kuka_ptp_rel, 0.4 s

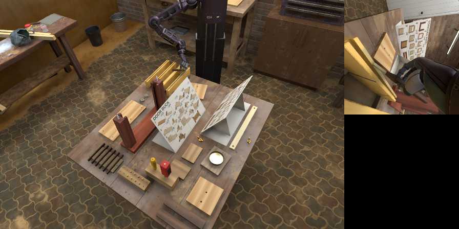R joints 46 69 -116 125 -45 -59 61, 351 -239 127, 58 -39 -71, 63 77 8, 8, tips 8 31 102, 21 49 104, 1 52 105, -8 34 48, -16 30 49. Torso joints 809. Base. Camera 1727 -124 1232, -63 -11 -77, -8 99 -8

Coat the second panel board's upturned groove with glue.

PTP_REL {A1 -3.17, A2 -2.32, A3 -3.31, A4 3.37, A5 -3.34, A6 -7.69, A7 -1.11}
GRIP(0.0)
